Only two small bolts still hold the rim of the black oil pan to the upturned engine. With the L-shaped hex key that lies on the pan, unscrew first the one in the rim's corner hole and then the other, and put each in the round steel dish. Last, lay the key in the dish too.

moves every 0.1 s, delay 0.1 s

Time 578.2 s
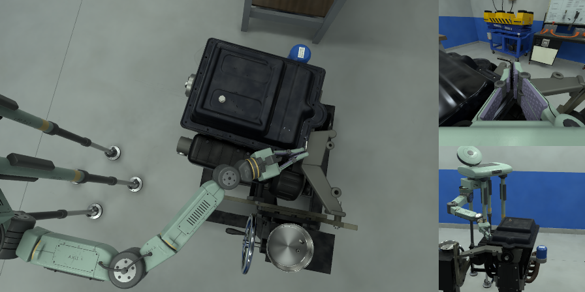C580 R560724285594519529530497405004e436711206

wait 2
R500499500
R500497500
R500494500
R500492500
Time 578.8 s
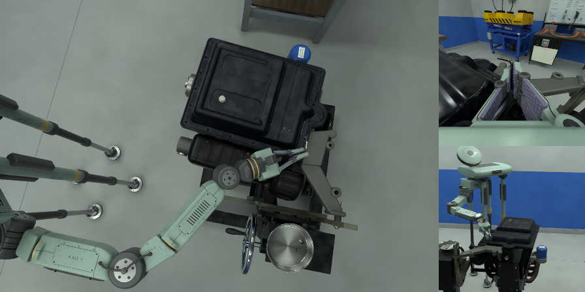C580 R560723285594519529530497405004e436710206

R500491500
R500491500e500488501
R500492501e500490501
R500493501
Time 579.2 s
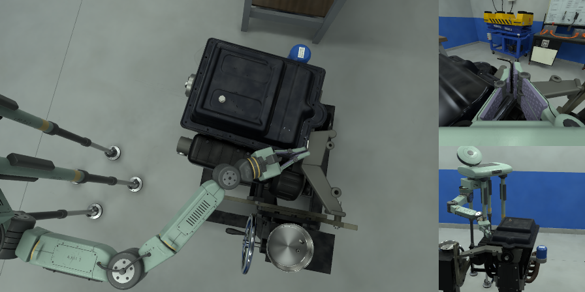C580 R560719285594519529530497405004e436706206

R500496500
hold
hold
hold
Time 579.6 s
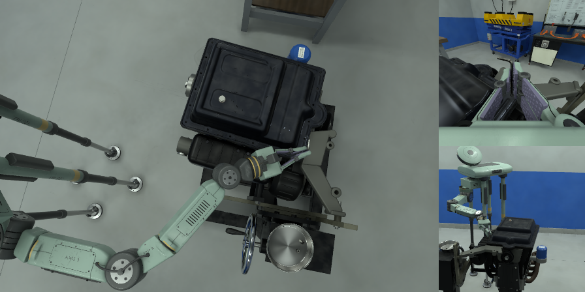C580 R560718285594519529530497405004e436706206

R499497492502503502500
R498494482506506504500
R496493473510510507500
R496495466514514510500
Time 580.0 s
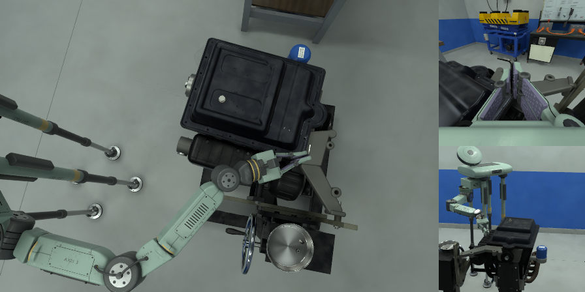C580 R559716278595522523522506403004e435705202

R495499462517518513500
R495503461520520514500e497499491
R495505461521521515500e497498493
R495505460521522515500
